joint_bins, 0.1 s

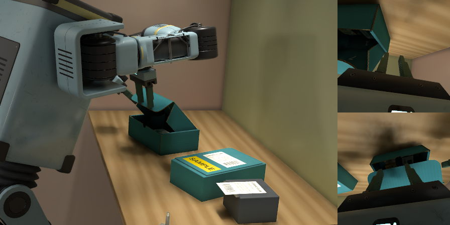R joints 116 8 -99 103 83 -83 104, 424 31 967, 18 -3 -98, 15 99 0, 60. L joints 103 61 -107 126 25 -46 70, 507 207 925, 69 -29 -66, 41 91 2, 28. Torso joints 456. Base. Camera -708 -1408 1444, 63 73 -27, 77 -64 7

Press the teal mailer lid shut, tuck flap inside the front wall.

128 128 128 128 128 128 128 139 142 118 124 111 168 131 101 65 128 128 128 128
